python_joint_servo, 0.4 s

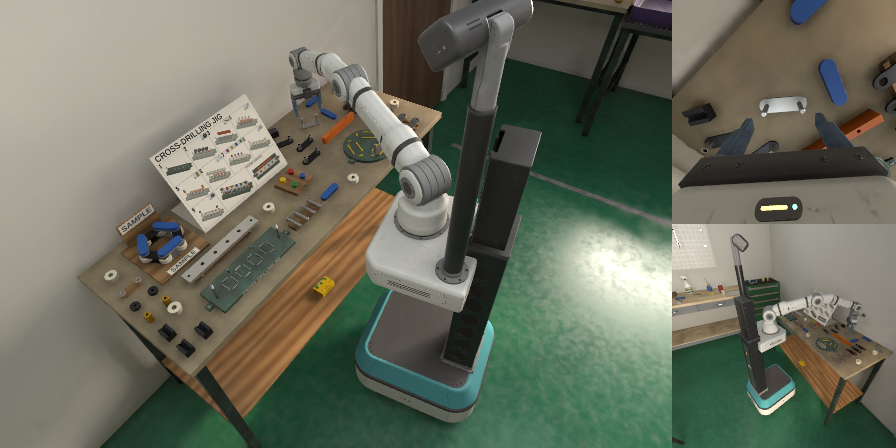R joints 34 69 39 0 72 10, 680 -426 79, 0 -1 -100, -70 -72 1, 88. Torso joints 540. Base. Camera -179 896 1136, 34 -57 -75, -90 -43 -8
arm.servo_j([0.601, 1.204, 0.674, -0.006, 1.261, 0.174])
arm.gripper.move(0.088)
torso.move(0.540)
base.move(0.000, 0.000, 0.000)

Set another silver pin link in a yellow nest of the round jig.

arm.servo_j([0.600, 1.214, 0.663, -0.005, 1.258, 0.173])
